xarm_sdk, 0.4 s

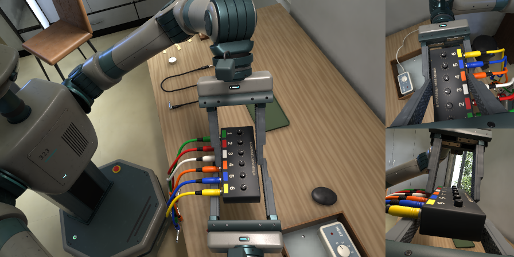R 699 30 1078, -35 94 1, 94 35 3, 88. L 698 29 1117, 20 -48 -85, -94 -35 -3, 70. Camera 777 -232 1601, -33 50 -80, 91 38 -14
right.set_servo_cartesian([698.9, 30.2, 1078.0, 77.2, -88.4, -146.9])
right.set_gripper_position(584)
left.set_servo_cartesian([698.0, 28.6, 1117.1, -178.3, -31.5, -70.3])
left.set_gripper_position(464)

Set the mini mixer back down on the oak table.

right.set_servo_cartesian([725.5, -41.5, 1074.0, 74.4, -89.0, -144.3])
left.set_servo_cartesian([697.1, 29.0, 1118.4, -178.8, -31.2, -70.1])
left.set_gripper_position(395)
